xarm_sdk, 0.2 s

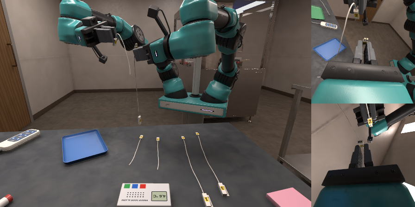R 817 -101 368, 10 99 -8, -92 12 36, 9. L 778 -26 312, -10 -98 -17, -97 5 25, 9. Camera 1257 252 323, -86 -40 -31, -42 91 0
right.set_servo_cartesian([817.0, -101.4, 367.6, 102.5, 68.2, -173.9])
right.set_gripper_position(79)
left.set_servo_cartesian([777.9, -25.6, 311.7, 124.1, -72.1, -38.3])
left.set_gripper_position(79)

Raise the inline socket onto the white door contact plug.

right.set_servo_cartesian([811.9, -95.1, 382.5, 92.2, 68.4, -182.5])
right.set_gripper_position(2)
left.set_servo_cartesian([777.0, -55.3, 311.5, 97.7, -70.5, -11.3])
left.set_gripper_position(3)
